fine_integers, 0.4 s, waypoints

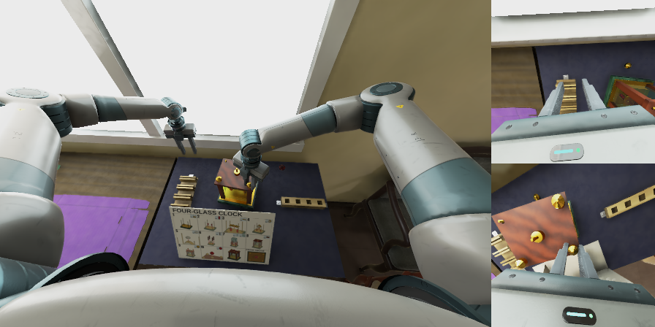R 468 10 1004, 0 0 -100, -54 -84 0, 24. L 657 332 977, 0 0 -100, 11 -99 0, 46. Base. Camera 130 7 1631, 58 4 -81, 7 -100 0
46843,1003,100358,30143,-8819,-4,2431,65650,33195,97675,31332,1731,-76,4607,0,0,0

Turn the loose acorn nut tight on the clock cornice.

46838,1002,100364,23220,-21130,-12,0,65654,33212,97685,31333,1734,-77,4607,10,14,2
